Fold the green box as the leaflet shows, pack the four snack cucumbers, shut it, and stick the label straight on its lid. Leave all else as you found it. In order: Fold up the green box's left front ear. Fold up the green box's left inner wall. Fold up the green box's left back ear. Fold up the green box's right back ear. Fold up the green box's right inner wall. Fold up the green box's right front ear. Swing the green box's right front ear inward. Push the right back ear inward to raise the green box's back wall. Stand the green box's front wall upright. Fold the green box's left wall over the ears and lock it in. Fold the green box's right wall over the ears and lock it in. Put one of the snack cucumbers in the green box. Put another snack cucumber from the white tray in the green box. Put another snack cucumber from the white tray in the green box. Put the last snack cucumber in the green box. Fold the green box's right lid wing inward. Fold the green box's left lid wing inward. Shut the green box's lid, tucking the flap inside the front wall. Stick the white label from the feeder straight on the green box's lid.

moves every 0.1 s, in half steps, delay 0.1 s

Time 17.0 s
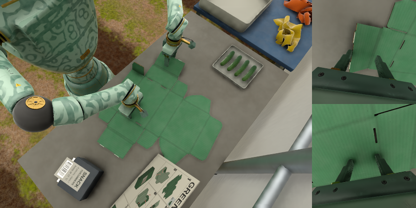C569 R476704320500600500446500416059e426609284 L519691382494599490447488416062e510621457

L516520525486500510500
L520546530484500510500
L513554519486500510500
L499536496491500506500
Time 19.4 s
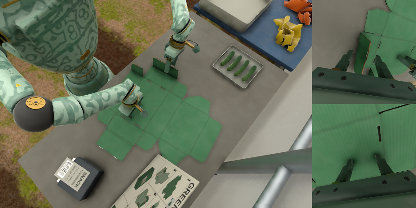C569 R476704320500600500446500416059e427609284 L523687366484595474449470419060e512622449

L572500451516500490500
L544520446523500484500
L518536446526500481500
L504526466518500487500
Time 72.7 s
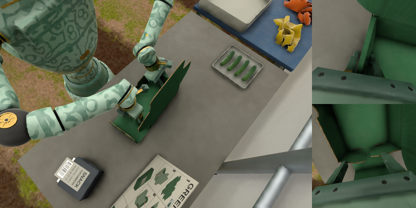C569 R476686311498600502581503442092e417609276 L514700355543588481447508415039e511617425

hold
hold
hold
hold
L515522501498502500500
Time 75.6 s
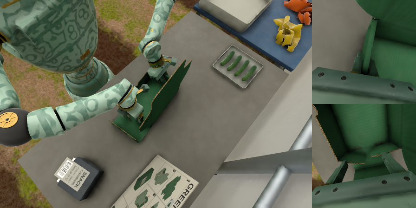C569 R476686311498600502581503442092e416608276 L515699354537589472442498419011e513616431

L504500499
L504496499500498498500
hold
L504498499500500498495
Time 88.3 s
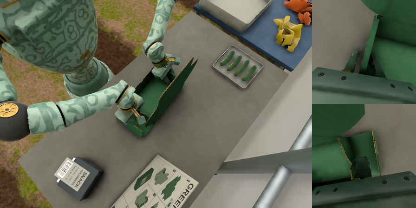C569 R481690306511599491440500420000e419602278 L521701359542589481445508417034e512616431

R507502496
hold
R504502499
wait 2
R524504506
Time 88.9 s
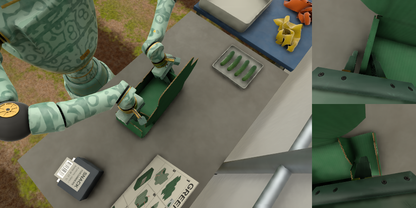C569 R481690306511599491440500420000e419602278 L521701359542589481445508417034e513616431

R544508512500502500500
R544508520
R535504526
R531500527
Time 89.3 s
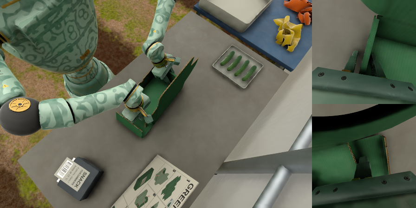C569 R488691310511599491440500420000e426604283 L522701359542589481445508417034e513616431

R524498523
R495484497
R466468469
R451456461
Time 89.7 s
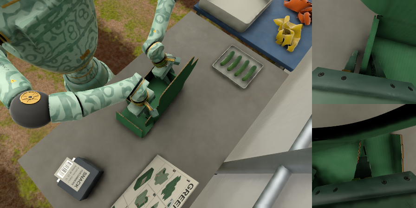C569 R491689313511599491440500420000e427604285 L522701360542589481445508417034e513616431

R446454464
R443460462503500503500
R438474456506500509500
R429490447507500513500
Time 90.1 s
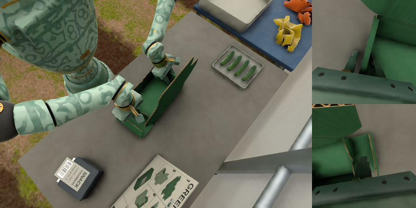C569 R479679304511599492440500420000e415596275 L522701359542589481445508417034e512616431

R431502445510500514500
R458506465507500511500
R487504489
hold
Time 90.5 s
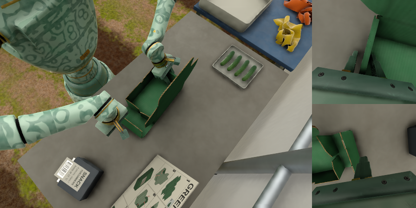C569 R465678293504600497440500420000e402595268 L521701359542589481445508417034e513616431

hold
hold
R492536485503500503536
R485570473506500507500
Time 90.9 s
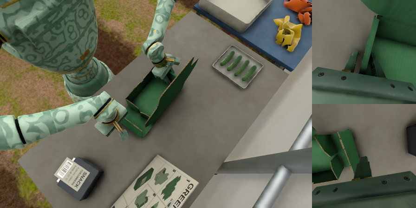C569 R465679293503600497440500420000e402597267 L522701359542589481445508417034e512616431

R489586480e501546498
R499586494e518544506
R508576506
R513558511
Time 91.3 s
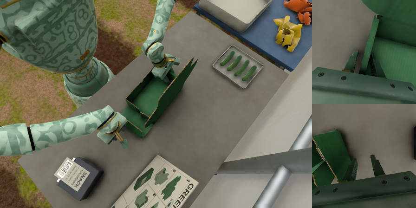C569 R463697290500600500440500420036e405607268 L521701359542589481445508417034e513616431

R514534513
R514514515
R516506515
R513504511502500500500
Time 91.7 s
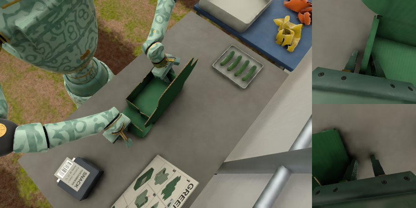C569 R465703294500600500440500420036e408610270 L521701359542589481445509417034e513616431

R508498508511500493500
R508492508519500485500
R511486510524500480500
R514482513526500479500
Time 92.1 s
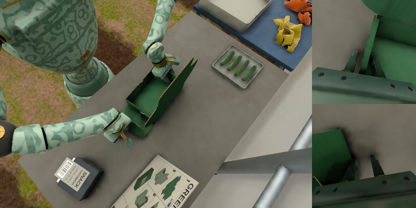C569 R466703295505600507440508421034e404612269 L521701359542589481445509417034e513616431

R517474518526500481500
R520466524526500479500
R526466529526500479500
R526470531524500482500
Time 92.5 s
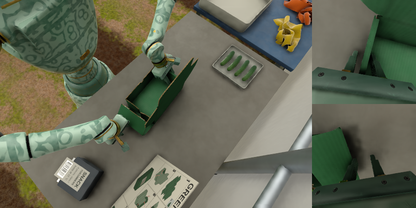C569 R468697297520595525443532424035e395614265 L522701359542589481445508417034e513616431

R519482520514500488500
R508496506505500497500
hold
hold
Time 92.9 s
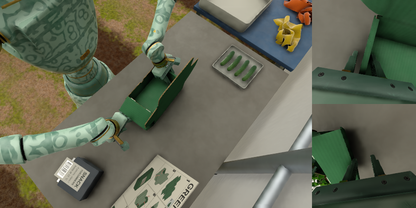C569 R471693302527589536446545429036e392615264 L522701359542589481445508417034e513616431

R514492513507500494500
R525482527514502488500
R531482536516502488500
R531486534516500488500
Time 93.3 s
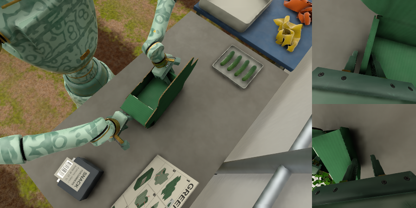C569 R473691304531586540448551432036e391616264 L522701359542589481445508417034e513616431

R507500502514500490500
R477514466511500493500
R465520451507500494500
R466518455505500495500
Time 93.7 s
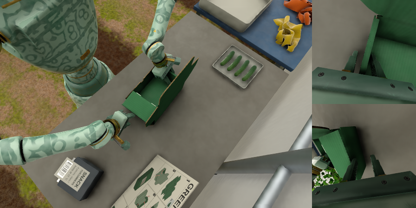C569 R474690305537579549452561437036e387621264 L522701360542589481445508417034e513616431

R481512474503500497500
R496504491
hold
hold
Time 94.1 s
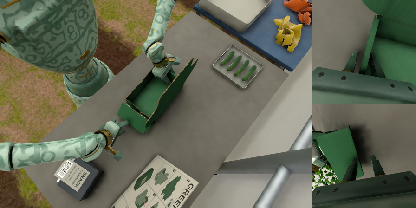C569 R469693299539577551454564439036e381623263 L522701359542589481445508417034e513616431

R520498522e523496503
R537494542e540492504
R541482548
R538474544499500502500
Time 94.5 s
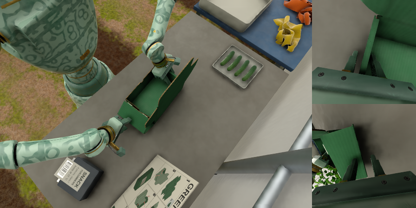C569 R474691304539577550453564439036e387621264 L522701359542589481445509417034e513616431

R541476550495500505500
R545480551490500509500
R537494542483500514500
R529506532478500520500
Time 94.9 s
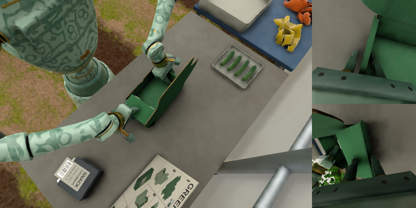C569 R482686315535581546451558435036e400616267 L522701359542589481445508417034e513616431

R519512520474500521500
R513514511472500521500e568460533
R508514506472500521500
R507516502472500521500
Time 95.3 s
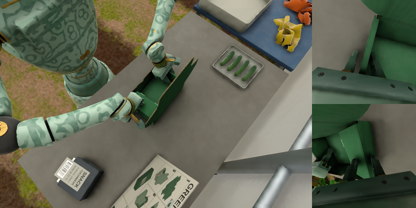C569 R485688319522593528443536426036e415607274 L522701359542589481445508417034e513616431

R504522501473500523500
R504526499475500523500
R502536500474500521500
R501540498478500518500
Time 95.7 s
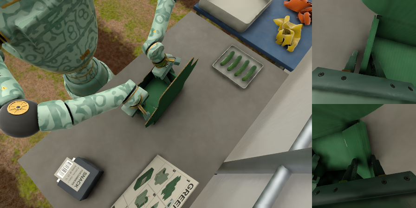C569 R485692319506599508440510421036e427605284 L522701359542589481445509417034e513616431

R501526498486500512500
R502510500
hold
hold
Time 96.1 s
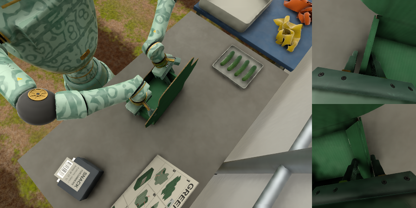C569 R485697319500600499439499420036e430606288 L522701359542589481445509417034e513616431

R503508489491500488500
R505510480479500474500
R507508478476500471500
R507508480476500471500e489504488
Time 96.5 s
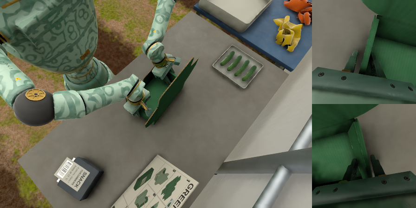C569 R485698318510599492439500420036e429604287 L522701359542589481445509417034e513616431

R505510478476500471500e489516488
R505510478477500473500e489524488
R506514482483500480500e489532490
R506518484486500487500e492534494
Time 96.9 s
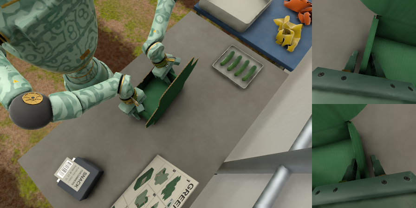C569 R486699314534591475440500420037e426608284 L522701359542589481445508417034e512616431

R508520490492500494500 L509524502497500495500
R507524496
R507524496
hold
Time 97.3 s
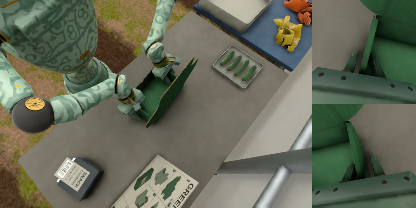C569 R487700314538588473440501420036e426611284 L522701359543589482445509417034e512616431

hold
hold
R506510492496502501464
R505504495
